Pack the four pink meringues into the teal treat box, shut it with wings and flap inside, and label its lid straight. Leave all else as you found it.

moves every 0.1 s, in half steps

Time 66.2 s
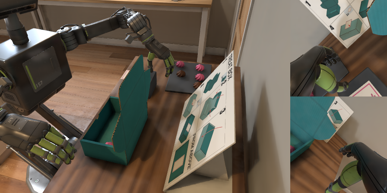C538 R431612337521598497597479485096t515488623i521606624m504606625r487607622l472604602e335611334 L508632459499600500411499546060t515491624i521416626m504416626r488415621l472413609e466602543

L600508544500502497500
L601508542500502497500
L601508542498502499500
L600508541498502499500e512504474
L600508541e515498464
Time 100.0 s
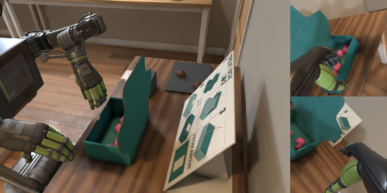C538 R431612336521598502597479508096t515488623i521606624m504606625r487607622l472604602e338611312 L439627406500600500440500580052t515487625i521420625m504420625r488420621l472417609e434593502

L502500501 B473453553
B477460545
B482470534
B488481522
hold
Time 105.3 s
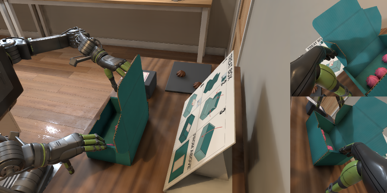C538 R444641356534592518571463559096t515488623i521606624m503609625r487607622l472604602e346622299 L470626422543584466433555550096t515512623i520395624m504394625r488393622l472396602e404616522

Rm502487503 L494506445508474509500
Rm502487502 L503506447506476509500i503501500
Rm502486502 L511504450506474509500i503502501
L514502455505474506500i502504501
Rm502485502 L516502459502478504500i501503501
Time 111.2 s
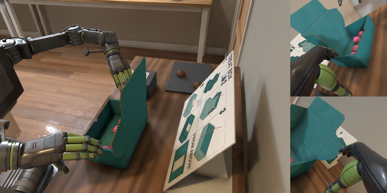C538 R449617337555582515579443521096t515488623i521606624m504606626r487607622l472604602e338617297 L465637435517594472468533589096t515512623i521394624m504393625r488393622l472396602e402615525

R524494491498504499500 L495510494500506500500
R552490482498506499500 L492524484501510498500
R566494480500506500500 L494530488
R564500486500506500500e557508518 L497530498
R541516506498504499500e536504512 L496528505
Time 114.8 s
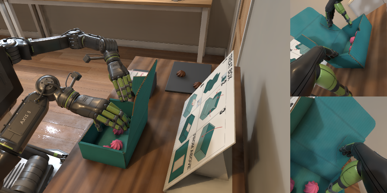C538 R465626374544588485584453473096t515488623i521608623m504606626r487607622l472604602e386623326 L464643432519592467473538588096t515512623i521395624m504392625r488393622l472396602e402620525

Ri499502499
Li502508502m501521502
Ri500501500
hold
R500500500500500500500i500502499 Li501506502
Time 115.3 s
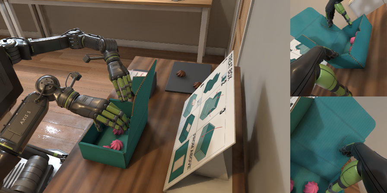C538 R465626373545588485584453473096t515488623i521607624m504606626r487607622l472604602e386623326 L464642432519592467473538588096t515512623i521397625m504394625r488393622l472396602e402620525

R497500500500498500500
R484500495500490500500i500501500 Lm501520501
R469498488500482500500 Li501505501
R456496479500474497500i500499500
R448494473501466496500i500499500
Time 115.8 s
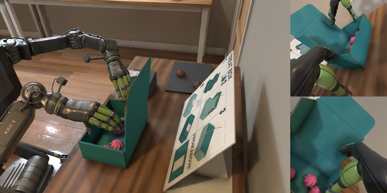C538 R457626371548587492586451487096t515488623i521607624m504606626r487607622l472604602e379625318 L464642432519592466473538588096t515512623i521397625m504394625r488393622l472396602e402620525

R448492463500464493500i500499500 Li502504501
R456490456500464490500t500505501i500492502m500495499r500494500l500496502 Li502503501
R466490449501466488500t500511501i500482502m500489499r500488500l500491505 Li502502500
R474490445503470490500t500514501m500489500r500488500l500492504 Li502502500
R486476459500480493500t500513500i500488500m500487500r500488500l500494503 Li502501500
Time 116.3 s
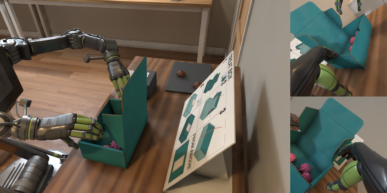C538 R447623358556583508582443513077t515500624i521589626m504595625r488595622l472596606e351623301 L464642432519592467473538588096t515512623i521397625m504394625r488393622l472396602e402620525

R497458480501494496500t500511500i500496500m500488500r500489500l501492503 Li502500500
R510434510501510496500t500506500i500496500m500495500r500495500l501492503e534480511 Li502499499
R517414531501520496500t500502500i501500500r500496500l500496501 Li502498499m502519502
R522402540500526497500t500507500i500496500m500499500r500498500l500497500 Li502498499
R525402539500528497500t500502500i500499500m500497500l500498500 Li502498499
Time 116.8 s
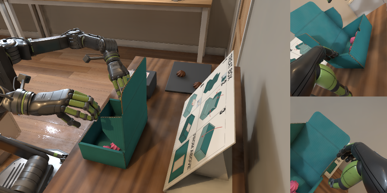C538 R451602362560580501580440501060t515510624i521585626m504587625r488586622l473586610e362617305 L464642432519592467473538589096t515512623i522395624m504393625r488393622l472396602e402620526

R536406542498528496500t500508500i500496500 Li502498499
R553414543499528494500t500498500i500501500 Li501497499
R571432542499526494500i500501500e582448583 Li501497498
R586452538496522495500i500501500e568454582 Li501497498m501521502
R596468536496520495500e560468583 Lm501522502
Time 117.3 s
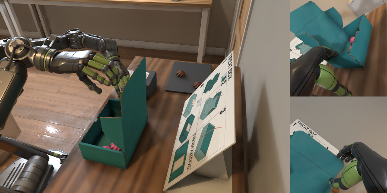C538 R469583372561578486576438483060t515510624i521584626m504584625r488585622l473584611e386604326 L464643432519592467473538589096t515512623i522393624m504392625r488393622l472396602e401620526

R598480530499518494500e551474582 Lm501523502
R580490524499514494500e536484565
R556492515498508496500e524486548
R530496508500504497500 Lm500524501
R510498500 Li500497498
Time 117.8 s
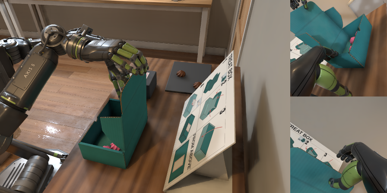C538 R484581377561577480573436476060t515510624i521584626m504584625r488585622l473584611e395599341 L464643432519592467473538589096t515512623i522393624m504392625r488393622l472396602e401620526

hold
Lm501524502
Li501496498
Li501496498m501525502
R501500498 Li501496498
R503502500 Li501496498
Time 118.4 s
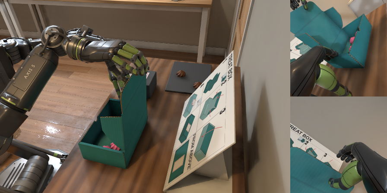C538 R485581376561576480573436476060t515510624i521584626m504584625r488585622l473584611e395599341 L464643432519592467473538589096t515512623i521393624m504392625r488393622l472396602e402620526

Li501496498m501526502
R500500500 Li501496498
Li501496498
hold
R499512502500500497500 Lm501527502
R498536503499498494500 Li500496498
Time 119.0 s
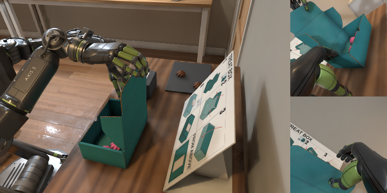C538 R485583376562576480572434477060t515510624i521584626m504584625r488585622l473584611e395601341 L464643432519592467473538589096t515512623i522393623m504392625r488393622l472396602e402620526

R498552503498498493500
R499556502497500490500
R496546502495500484500 Lm502528502
R493532502493500477500
R490520503492500471500e488530476
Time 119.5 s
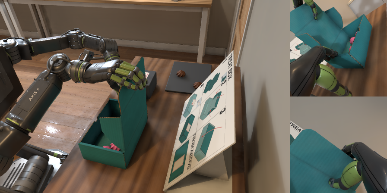C538 R484594377574563476560423481060t515509624i521584626m504584625r488585622l473586610e393612335 L464643432519592467473538589096t515512623i521392623m504392625r488393622l472396602e402620526

R489522504490500467500l499502498 Le505494494
R489524504490500467500l499501498 Li500496498
R492524504492500468500l499500499 Lm502529502
R492522504491500466500l498499499 Lm502529501
R490516503492500464500l499497500
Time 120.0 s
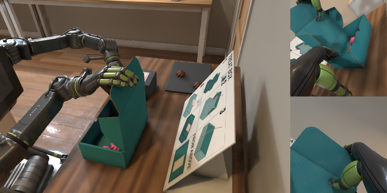C538 R480595378589534471533406490060t515510624i521584626m504584625r488585622l472590608e390620331 L464643432520592467473538589096t515512623i521392623m504392625r488393622l472396602e402619526

R490518503491500466500l499498500 Lm502530501
R488522503492502468500l499496501
R482534504492502474500l499496501e491530496
R477554507496500482500e489530494
R478564506500500490500l500495502 Lm502531501
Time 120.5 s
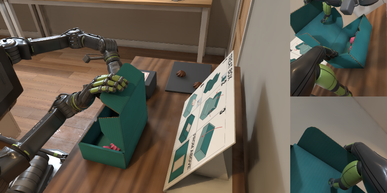C538 R474602380595512470511401497061t515509624i521585625m504584625r488585622l472589608e387628329 L464643432520592467473538589096t515512623i521392623m504392625r488393622l472396602e402619526

R486562502i500498500l500495502
R494544501l499498501
R500522500l500496501 Li501497499
R503508500502500504500t500488500i500511500m500511500r500512500l499508499 Li500501500
R504500501505500514500t500481499i500518499m500520499r500519499l500515495 Li500502501m502531500
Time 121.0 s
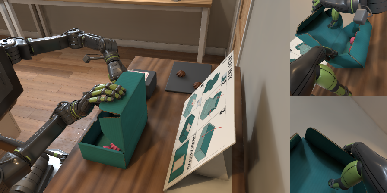C538 R472609381595513470512401496073t515504625i521592626m504592626r487592622l471592608e386633329 L464642432520592467473538589096t515512623i521392623m504393625r488393622l472396602e402619526

R503490502507502523500t500482499i500518498m500522498r500519499l499516494
R502482504510502530500i500507499m500510499r500510499l501508496 Lm502531500
R501480506510500533500i500502500m500501501r500502500l502506496e510468503
R502480507510500533500i500499501m500497501l502505496
R501480508509500534500
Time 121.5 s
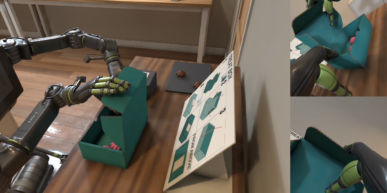C538 R472605382587541472539409487096t515489623i521605625m504605625r487606621l473604602e388626330 L464642432520592467473538588096t515512623i521394624m504394625r488393622l472396602e402619526

R503484510510500536500
R506488509512500534500m500499500 Li500501501m502530501
R507492510510500533500l499503498
R507492510509500534500e515466519
R507492510509500534500
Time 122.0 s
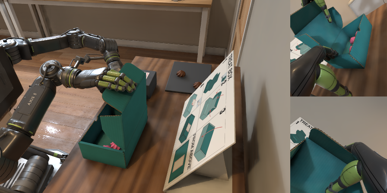C538 R473604384568570478567428479096t515489623i521604625m504604625r487606621l473604602e393618336 L464642432520592467473538588096t515512623i521394624m504394625r488393622l472396602e402619526

R506490509510500533500l499502499 Li499501501m502529501
R505492514510500533500l498502499
R505494514512500534500
R505496514512500534500l499500500
R505498514510500533500l500499501
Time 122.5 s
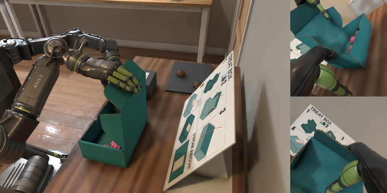C538 R474604388542590487586456473096t515489623i521604625m504604625r487605621l471606601e397611344 L464642432520592466473538588096t515512623i521395624m504395625r488393622l472396602e402619526

R503498515510500533500l501498501 Lm502528501
R502500514510502533500l501498501
R503502512508502532500 Lm502527502
R501504511508500529500e505472529 Li500499500
R501502508507500520500e503474520
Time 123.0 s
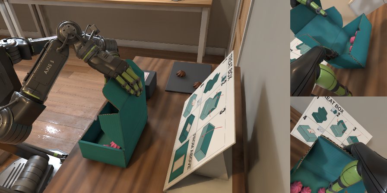C538 R473605392514599496594486470096t515489623i521604625m504604625r487605621l473601604e400603354 L464642432520592466473538588096t515512623i521394624m504395626r488393622l472396602e402619526

R500500503503500512500 Li501499500
Lm502527501
R500498500502500501500 Lm502527501
hold
hold
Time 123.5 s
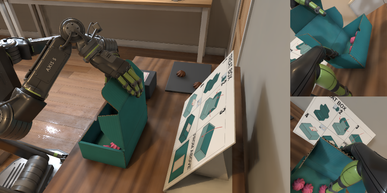C538 R473605393510600497595490470096t515489623i521604625m504604625r487605621l473601604e401601356 L464642432520592466473538588096t515512623i521394624m504394626r488393622l472396602e401619526

R488496506
R476494509 Li499500500m501526501
R471492508500500503500e496488489
R471494508502500507500e493478487
R464496510502500507500e494484488
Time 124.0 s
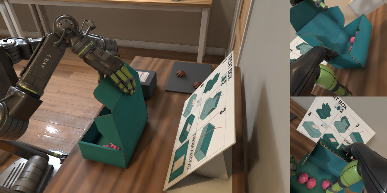C538 R467604395507600498595493469096t515489623i521605625m504604625r487605621l473601604e400599354 L464642432520592466473538588096t515512623i521394624m504394626r488393622l472396602e401619526

R460502512503500510500e494490488
R459504511503500512500e493484487 Lm502526500
R459506511505500514500e493484487
R460508512505498514500e494486491 Li501500500m501525500
R463510512503500515500i500497501r500496500l499500500e491484488
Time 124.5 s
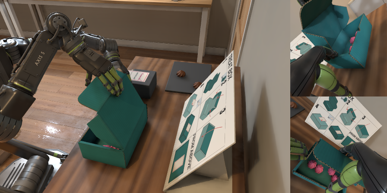C538 R456606399496600501595504470096t515489623i521606624m504606625r487605621l473601604e398596351 L464642432520592466473538588096t515512623i521394624m504394625r488393622l472396602e401619526

R470512510505500519500t500505502i500495502m500497501r500493500l499497501e494482495
R480510507508500526500t500507502i500494502m500496501e494484501
R492514501508500529500t500507502i500494502e498484509 Lm502525501
R503518500508500526500t500505501i500495501m500497500r500497500e498486509
R506520499l500502499e499492502 Lm502525502
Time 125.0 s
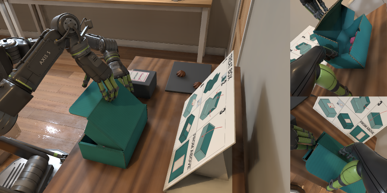C538 R452610400474596508592527471088t515497626i521599626m504602626r488598621l473595607e397591351 L464642432520592467473538589096t515512623i521394624m504394625r488393622l472396602e402619526

R504518498m500498500e498498493
R505514496500500497500t500503501i500497500m500497500r500499500e497500490
R507514498498500496500t500505501i500496500m500497500r500498500l499501500e496498492
R506510499498500493500t500506501i500496500
R503506500497500488500t500506501i500497501m500498500 Lm501526502
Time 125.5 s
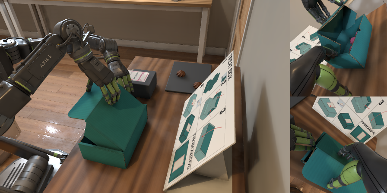C538 R454613399479597507593522470080t515502626i521594626m504598626r488596621l472595607e396590349 L464642432520592467473538588096t515512623i521394624m504393625r488393622l472396602e402619526

R498506499495500481500t500507500i500497500m500498500r500498501
R494508501494500475500m500498500l500499500 Li500501500
R494508501492500474500t500499499i500501499m500501500
R496508502492500474500t500499500i500500499m500499500r500498500l500498501
R496508502491500473500i500499500r500498500
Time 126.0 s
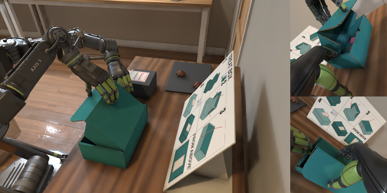C538 R453615399502600500595498470078t515502626i521593626m504597626r488593622l472594607e394592344 L464642432519592467473538588096t515512623i521395624m504393625r488393622l472396602e402619526

R496508502491500473500t500503500m500498500
R497508500492500474500t500505500i500498501m500498500r500499500 Lm501526501
R500508500492500474500t500506500i500498500m500498500
R503508500492500471500t500507500i500497500m500498500r500499500l500499500
R503510500492500471500t500508500i500496500m500497500r500498500e494500488 Li500499500
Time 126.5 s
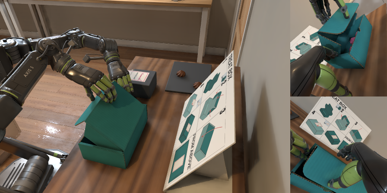C538 R454617399528596491591471471071t515506626i521589626m504594626r488592622l472592608e393594340 L464642432519592467473538588096t515512623i521395624m504393625r488393622l472396602e402619526

R501512498490500470500t500509500i500496500m500497500l500498501e496502489
R504512498490500470500t500510500i500495500m500496500r500497500
R504516498490500470500t500511499i500495500m500496500r500496500l501497501
R503516500490500470500t501512499i500494500m500495500r500496500l501496501
R503514500492500471500t501512498i500493499m500494499r500495500l500495500 Li500501500
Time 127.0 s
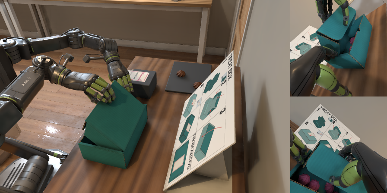C538 R455619399554583483579444475055t515516625i521583626m504588626r488586622l473588609e393596338 L464642432520592467473538589096t515512623i521394624m504393625r488393622l472396602e402619526

R503516500492500474500t500506499i500492499m500493500r500492500l500492500
R497522500493500480500t500501499i500493499m500494500r500491500l500491500
R493528502494500485500m500495500r500492500
R493530502t500504499i500493499m500496499r500499500l500495500e504508505
R494530501500500503500t501507500i500495500m500497500
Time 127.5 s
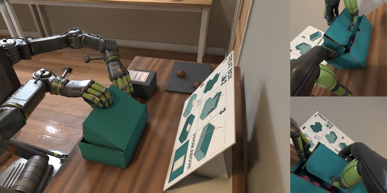C538 R454625399565573480570432478049t515515624i521579625m504580625r488579622l473577609e394600339 L464642432520592467473538589096t515512623i521395624m504393625r488393622l472396602e402619526

R500526500503502512500r500500499 Li501499499
R501524498505502519500t500504500i500498500m500499500r500499500
R497514500506500522500t500501500i500499500m500500499 Li501498499
R494508501506500525500t500499500 L498530506i501497498
R490504503507502528500t500498500i500502500m500502500r500503500l500503500 L498520503
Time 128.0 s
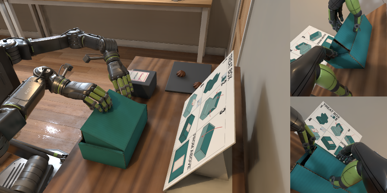C538 R452629400551584484581446475049t515516625i521579625m504580624r488578622l472576609e394601338 L464642432519592467473538589096t515512623i521395624m504393625r488393622l472396602e402619526

R484504505510502530500t500495500i500504500m500504501r500505500l500505500 L499510502i501496498
R478502506510500530500t500492500i500506500m500507501r500509500l500511500 L499500502i501496498
R477502507508500529500i500504500m500505500 L498494503i501494497
R480506507506500525500t500492500i500507500m500507500r500508500l500509499e500494503 L498490506m500520500
R484514505505500519500i500506500m500506500 L498474506i500496498m499486500
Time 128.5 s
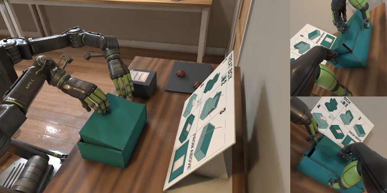C538 R446631402528596491591470471070t515506625i521590625m504592625r488589622l472590609e394600339 L464640433517594471472533590091t515512623i522395624m505418626r488393622l472396602e402617524

R486522502505500516500i500505500l500504499 L499466512m499479500
R490526500506500515500 L500460520500500500500t500495502i500504500m499504500r500506500l500504502
R496524499503500512500i500499500 L496466525496494499500t500489501i500512500m500508498r500512500l500509505
R497520500503500510500i500497500m499498500 L492472530490486497500t500489501i500511500m500508498r500512500l500508504
R497514500m499497500 L489468537484478495500t500488500i500508499m500510498r500512500l500506503
